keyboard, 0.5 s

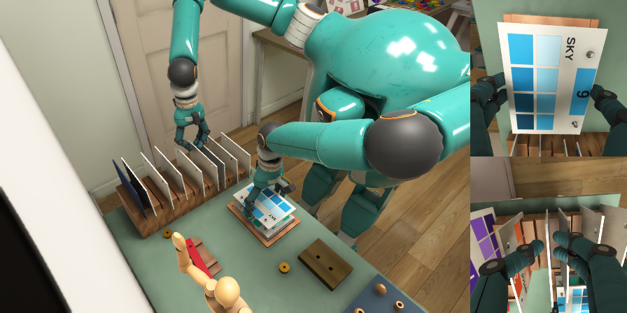R -133 568 666, 1 100 0, 79 -1 62, 11, tips 0 -15 145, 12 13 146, -12 13 147. L 76 649 509, -2 100 -1, -78 -2 -63, 101, tips 0 61 146, 12 -57 147, -12 -57 147. Base. Camera 1472, -1 68 73, 100 1 0

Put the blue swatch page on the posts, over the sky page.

R> x10 thumb 0 5 0 index 0 -5 0 middle 0 -5 0 L> f20 x15
